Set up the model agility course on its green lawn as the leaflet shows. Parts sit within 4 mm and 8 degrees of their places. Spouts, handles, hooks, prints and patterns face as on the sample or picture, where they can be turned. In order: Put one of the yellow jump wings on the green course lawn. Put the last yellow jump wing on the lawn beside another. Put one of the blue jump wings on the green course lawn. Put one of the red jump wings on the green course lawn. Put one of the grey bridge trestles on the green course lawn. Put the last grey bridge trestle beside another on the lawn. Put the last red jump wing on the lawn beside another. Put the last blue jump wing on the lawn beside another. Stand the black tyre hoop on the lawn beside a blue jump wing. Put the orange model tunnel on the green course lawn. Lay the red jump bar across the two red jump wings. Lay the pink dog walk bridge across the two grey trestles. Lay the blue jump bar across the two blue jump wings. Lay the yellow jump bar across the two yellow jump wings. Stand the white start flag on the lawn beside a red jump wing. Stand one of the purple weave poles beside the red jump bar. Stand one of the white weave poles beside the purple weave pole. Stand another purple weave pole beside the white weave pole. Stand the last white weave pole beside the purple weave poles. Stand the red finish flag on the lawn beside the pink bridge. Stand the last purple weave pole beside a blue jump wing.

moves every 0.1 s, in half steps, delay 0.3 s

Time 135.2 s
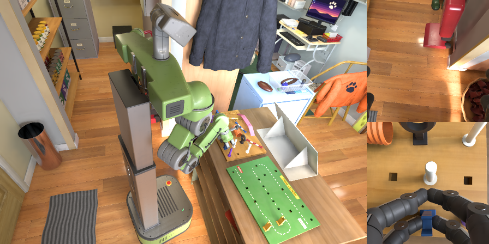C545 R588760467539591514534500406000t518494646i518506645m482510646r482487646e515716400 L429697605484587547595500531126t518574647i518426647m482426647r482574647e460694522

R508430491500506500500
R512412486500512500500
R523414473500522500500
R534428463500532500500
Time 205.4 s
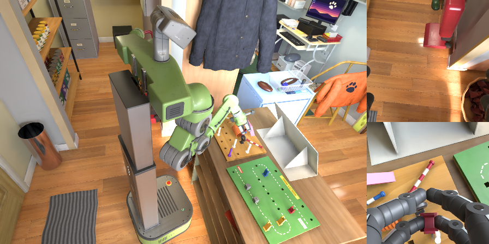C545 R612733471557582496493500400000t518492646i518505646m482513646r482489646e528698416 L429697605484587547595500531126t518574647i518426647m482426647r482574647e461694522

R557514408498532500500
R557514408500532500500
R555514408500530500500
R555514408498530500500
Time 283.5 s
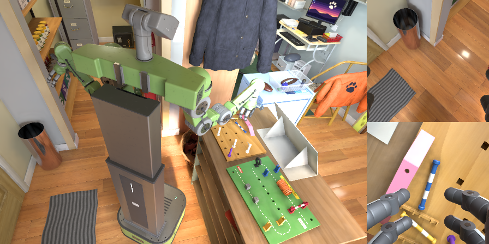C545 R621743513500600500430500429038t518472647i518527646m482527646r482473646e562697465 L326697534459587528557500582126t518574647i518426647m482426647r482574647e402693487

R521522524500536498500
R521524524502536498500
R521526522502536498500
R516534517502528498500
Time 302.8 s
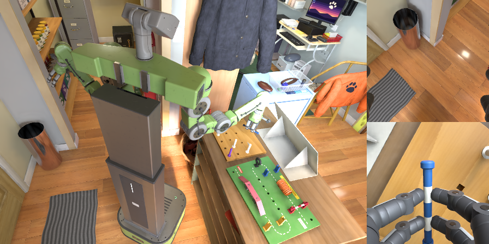C545 R626747488500600500437501422005t518490646i518511646m482510646r482489646e560699451 L327697534459587528557500582126t518574647i518426647m482426647r482574647e402693487

R523488417500464500500
R523490417500462500500
R523490417498462500500
R522488416498464500500
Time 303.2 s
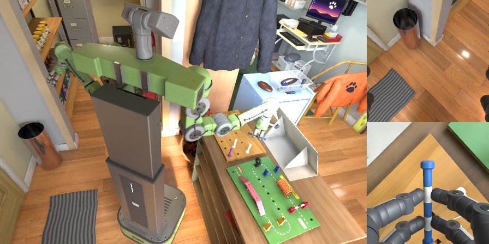C545 R632745471500600500460501409005t518490646i518511646m482510646r482489646e560697445 L326697534459587528557500582126t518574647i518426647m482426647r482574647e402693487

R522488416500464500500
R523488417500464500500
R523488417500462500500
R523490417498462500500
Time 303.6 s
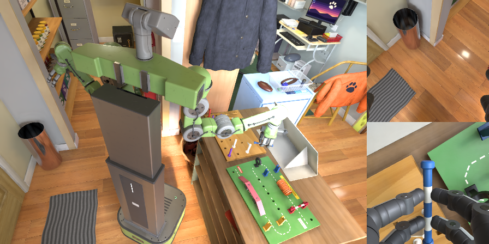C545 R637743454500600500485500401005t518490646i518511646m482510646r482489646e562694438 L327697534459587528557500582126t518574647i518426647m482426647r482574647e402693487

R522498416498464498500
R521518420500466498500
R517542430500470500500
R511552455500480500500
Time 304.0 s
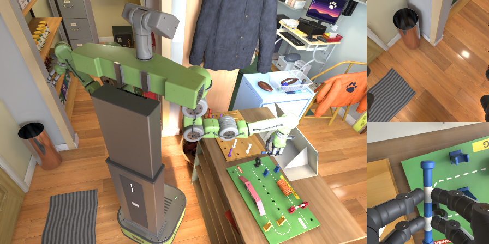C545 R642741436499600501512501401005t518490646i518511646m482510646r482489646e566690432 L327697534459587528557500582126t518574647i518426647m482426647r482574647e402693487

R505550481
R501532494498498498500
hold
hold
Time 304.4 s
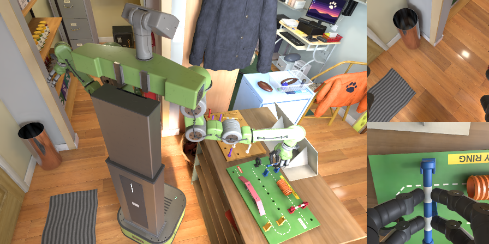C545 R645748422499600501533501406005t518490646i518511646m482510646r482489646e569690427 L327697534459587528557500582126t518574647i518426647m482426647r482574647e402693487

R498498500500500500500
hold
hold
R498506502500496502500
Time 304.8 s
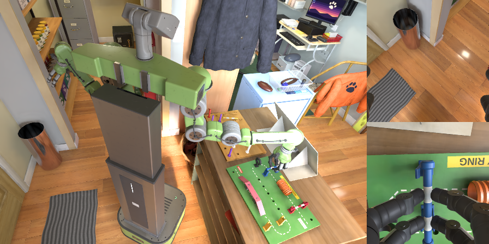C545 R646752422500600500534500406005t518490646i518511646m482510646r482489646e569692426 L327697534459587528557500582126t518574647i518426647m482426647r482574647e402693487

R497512504500494502500
R497518504
R498518502500498500500
R498518500
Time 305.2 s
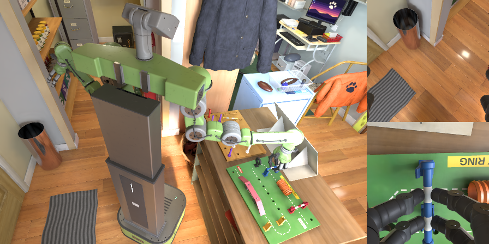C545 R646753422499600500535500406005t518490646i518511646m482510646r482489646e569692426 L327697534459587528557500582126t518574647i518426647m482426647r482574647e402693487

R500518500
R498512500
hold
hold
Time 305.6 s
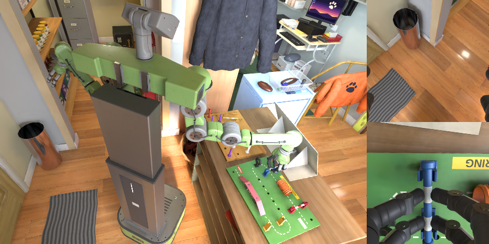C545 R645757422499600500537500407005t518490646i518511646m482510646r482489646e569694427 L327697534459587528557500582126t518574647i518426647m482426647r482574647e402693487

hold
Rt500504499i500494498m500494498r500506498
Rt500500501i500499500m500499500r500501500
Rt500499500i500501500m500501500r500499500
Rt500499500i500502500m500502500r500499500
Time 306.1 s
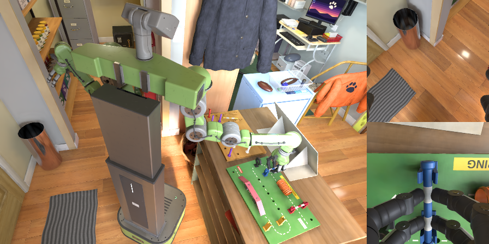C545 R646758423499600500537500407005t518490646i518511646m482510646r482489646e569694427 L327697534459587528557500582126t518574647i518426647m482426647r482574647e402693487

Rt500498499i500502500m500502500r500498500
Rt500497500i500502500m500502500r500497500
Rt500495500i500505500m500505500r500495500
Ri500504500
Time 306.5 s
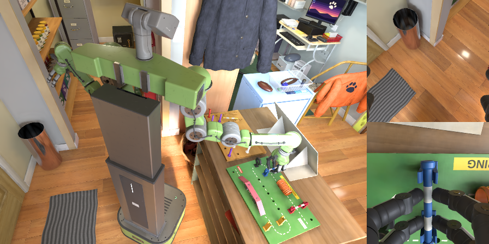C545 R645758423499600500537500407009t518488646i518513646m482512646r482487646e569694427 L327697534459587528557500582126t518574647i518426647m482426647r482574647e402693487

Rt500497500m500504500
hold
hold
hold
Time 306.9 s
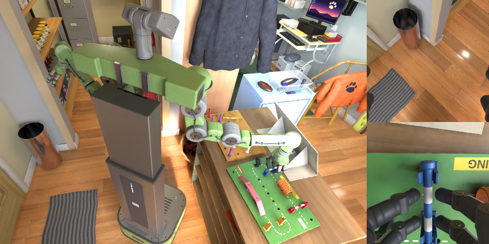C545 R645758423499600500537500407017t518483646i518517646m482516647r482483647e569695427 L327697534459587528557500582126t518574647i518426647m482426647r482574647e402693487

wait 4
R498476502
R495448507
R490426527501502496500
R480422547501506494500
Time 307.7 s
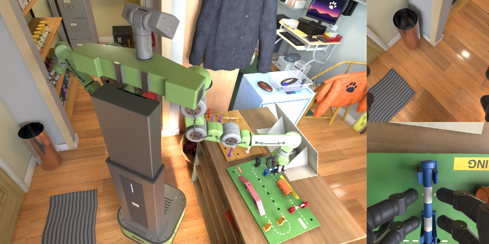C545 R645758423499600500537500407019t518482646i518518646m482518647r482482647e569695427 L327697534459587528557500582126t518574647i518426647m482426647r482574647e402693487

R470440572501508492500
R463466591501510492500
R460492599502510490500
R460506601504512490500
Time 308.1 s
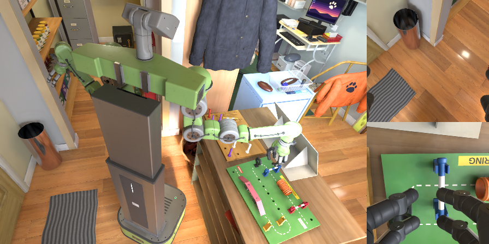C545 R643743430503600500534499406020t518482646i518518646m482518647r482482647e566691429 L327697534459587528557500582126t518574647i518426647m482426647r482574647e402693487

R460512601504512490500
R460512601504510490500
R460514601502510488500
R460514601502510488500
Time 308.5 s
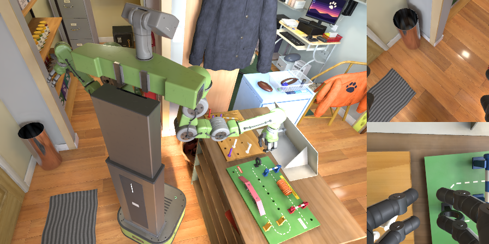C545 R635742451510599501527498404020t518482646i518518646m482518647r482482647e556695435 L326697534459587528557500582126t518574647i518426647m482426647r482574647e402693487

R460512601504510488500
R460512599504512488500
R462512599504512488500
R462512599504510490500
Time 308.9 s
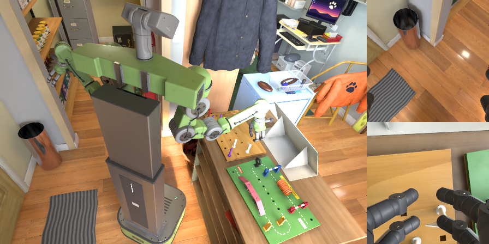C545 R626745472519598501519497402020t518482646i518518646m482518647r482482647e547701441 L326697534459587528557500582126t518574647i518426647m482426647r482574647e402693487

R462510599504510490500
R462510601504510488500
R460512601504510488500
R460512599504510488500
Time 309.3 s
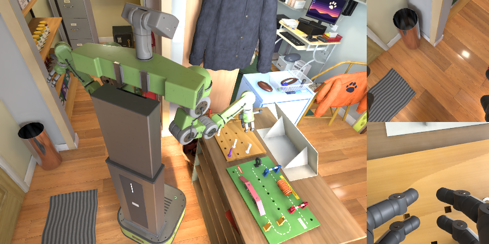C545 R619747494527596500511497401020t518482646i518518646m482518647r482482647e543704447 L326697534459587528557500582126t518574647i518426647m482426647r482574647e402693487

R460512599504512488500
R462512599504510488500
R462522595502510488500
R466532586502510490500
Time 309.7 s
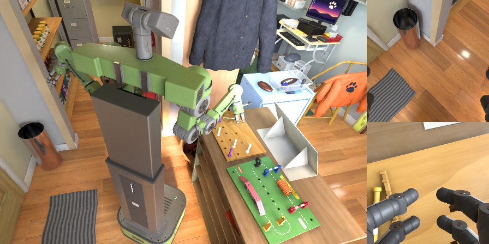C545 R610750515535594499503498400020t518482646i518518646m482518647r482482647e541706455 L326697534459587528557500582126t518574647i518426647m482426647r482574647e402693487

R477542557503506494500
R490544527503502496500
R497532504
hold
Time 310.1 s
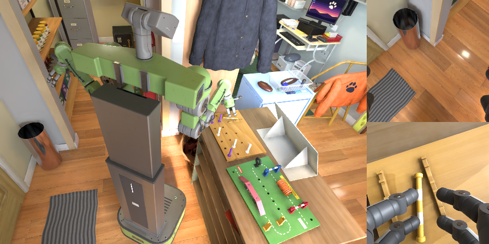C545 R603755535542591497495499400020t518482646i518518646m482518647r482482647e541705467 L326697534459587528557500582126t518574647i518426647m482426647r482574647e402693487

hold
hold
hold
hold
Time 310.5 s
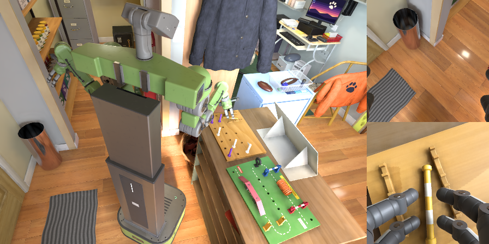C545 R602761536543590497495500400020t518482646i518518646m482518647r482482647e540706469 L326697534459587528557500582126t518574647i518426647m482426647r482574647e402693487

R502500498
R505500497
hold
hold
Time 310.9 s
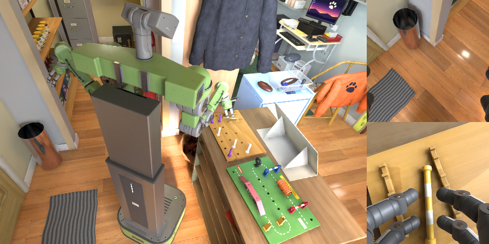C545 R602761536543590497495500400020t518482646i518518646m482518647r482482647e540706469 L326697534459587528557500582126t518574647i518426647m482426647r482574647e402693487

R500498498
hold
R498504498502498500500
R497512495502496500500
R497522493502494500500
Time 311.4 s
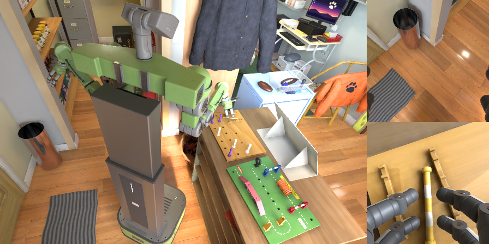C545 R603761536542590497495500400020t518482646i518518646m482518647r482482647e540706469 L326697534459587528557500582126t518574647i518426647m482426647r482574647e402693487

R499526496
R499522496
R500510498
hold
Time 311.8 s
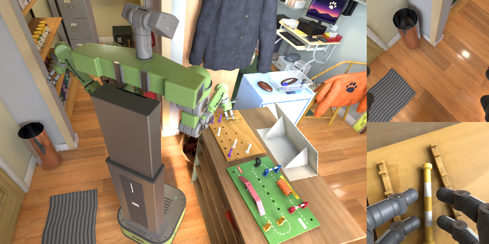C545 R602764536542591500498501400020t518482646i518518646m482518647r482482647e540708468 L326697534459587528557500582126t518574647i518426647m482426647r482574647e402693487

Rt500502500i500498500m500498500r500502500
Rt500504500i500496500m500496500r500505500
Rt500504500r500501500
Rt500504500i500496500m500496500r500499500
Rt500504500i500496500m500496500
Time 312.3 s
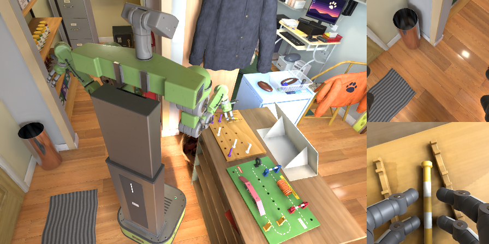C545 R602765536543590500498501400019t518483646i518517646m482518646r482482646e540708468 L326697534459587528557500582126t518574647i518426647m482426647r482574647e402693487

Rt500504500i500496500m500496500r500499500
Rt500504500i500496500m500496500
Rt500504500i500496500m500496500
Rt500504500i500496500m500496500
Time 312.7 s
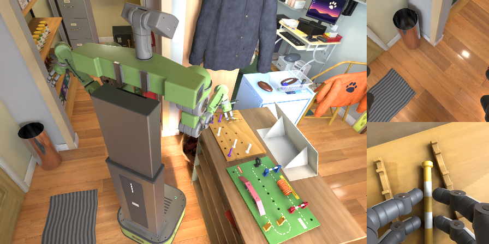C545 R602765536543590500498501400009t518488646i518513646m482514646r482483646e540708468 L326697534459587528557500582126t518574647i518426647m482426647r482574647e402693487

Rt500504500i500496500m500496500
Ri500496500m500496500
Rm500496500
Rm500496500
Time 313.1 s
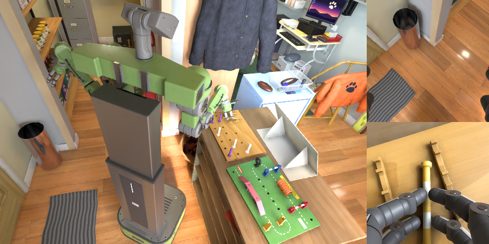C545 R602765536543591500498501400000t518493646i518508646m482510646r482483646e540708468 L326697534459587528557500582126t518574647i518426647m482426647r482574647e402693487

Rt500503499i500495498m500498499r500503499
Rt500504498i500494497m500497498r500505499
Rt500505498i500493497m500497498
Rr500505499
